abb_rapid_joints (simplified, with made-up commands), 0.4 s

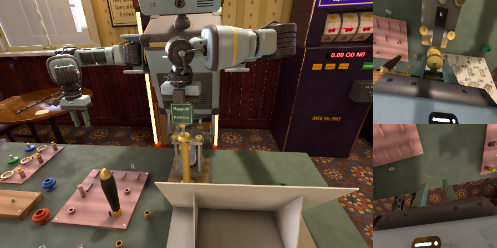R joints 126 89 -109 127 -92 86 39, 345 -418 962, 0 0 -100, -1 -100 0, 38. L joints 125 18 -95 91 103 -89 68, 486 45 1057, 0 0 -100, 7 100 0, 37. Torso joints 454. Base. Camera 1042 137 1346, -87 -13 -47, -12 99 -5
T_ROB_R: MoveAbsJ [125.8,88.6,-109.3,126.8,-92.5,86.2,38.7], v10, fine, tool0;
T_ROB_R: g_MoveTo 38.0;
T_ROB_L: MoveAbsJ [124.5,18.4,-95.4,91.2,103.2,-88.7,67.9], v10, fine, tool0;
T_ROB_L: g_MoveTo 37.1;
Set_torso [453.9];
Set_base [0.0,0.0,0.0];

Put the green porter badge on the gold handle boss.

T_ROB_L: MoveAbsJ [123.4,18.5,-96.2,92.0,101.6,-87.5,68.5], v40, fine, tool0;
T_ROB_L: g_MoveTo 27.1;
